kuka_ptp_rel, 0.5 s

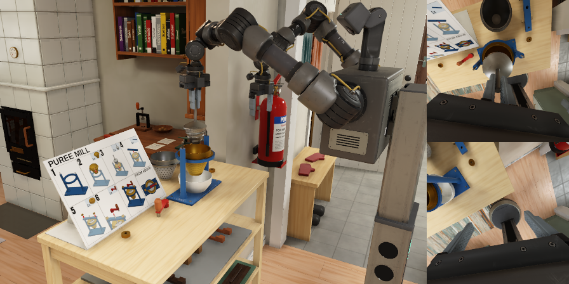R joints 136 2 -123 107 -48 36 -155, 461 -68 315, 0 0 -100, -18 -98 0, 110. L joints 127 11 -130 69 -73 45 119, 619 187 363, 0 0 -100, -39 -92 0, 12. Torso joints 809. Base. Camera -200 1318 680, 52 -80 -32, -84 -55 1

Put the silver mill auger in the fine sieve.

R: PTP_REL {A1 -0.04, A2 0.10, A3 -0.09, A4 -0.02, A5 0.02, A6 -0.01, A7 -0.14}
L: PTP_REL {A1 -0.79, A2 0.08, A3 0.48, A4 0.26, A5 0.30, A6 -0.90, A7 0.59}
L: GRIP(0.0)
